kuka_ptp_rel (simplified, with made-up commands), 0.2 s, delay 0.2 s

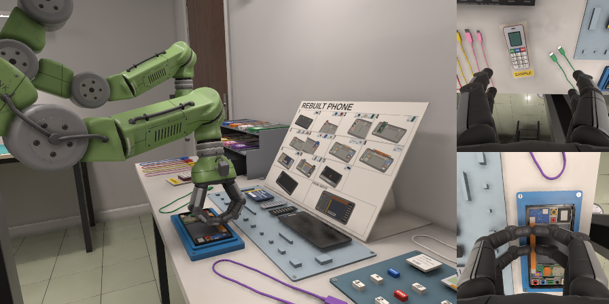R joints -23 -27 52 75 119 132 -29, 393 -124 25, 0 -22 -97, -100 -1 0, 0, tips 18 -7 129, 18 6 130, -18 10 131, -18 -10 131. L joints 15 -31 86 60 65 -154 140, 432 289 173, 0 0 -100, 0 -100 0, 126, tips 18 74 147, 18 -74 147, -18 -74 147, -18 74 147. Torso joints 734. Base. Camera 207 -693 303, 34 92 -19, 93 -36 -5

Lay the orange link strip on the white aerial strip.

R: GRIP(5.4)
R: SET_thumb({thumb_x 0.0, thumb_y -5.7, thumb_z 0.8})
R: SET_index({index_x 0.0, index_y 7.7, index_z 2.4})
R: SET_middle({middle_x 0.0, middle_y 6.5, middle_z 2.1})
R: SET_ring({ring_x 0.0, ring_y -6.2, ring_z 1.5})
